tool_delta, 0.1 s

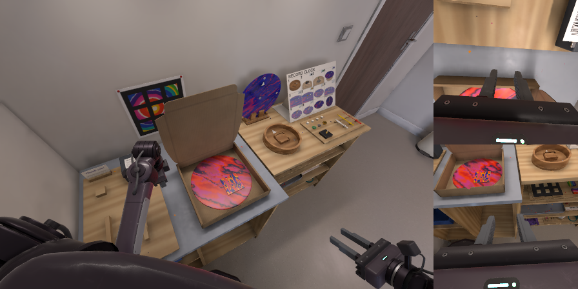R 367 577 137, -38 57 72, 88 0 47, 38. L -224 638 361, -2 100 7, -44 -7 90, 30. Base. Head 17 49. Camera 1579, 0 75 66, 100 0 0

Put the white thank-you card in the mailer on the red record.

R500500500500500500500 L555524497499501500500 B500500500
